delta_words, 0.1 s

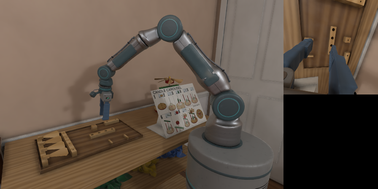R -225 347 905, -17 98 13, -43 -19 88, 52. Base. Camera 507, 0 25 97, 100 0 0

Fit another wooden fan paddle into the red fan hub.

R left 41 down 20 near 41 tipaway 1 ccw 6 tipleft 2
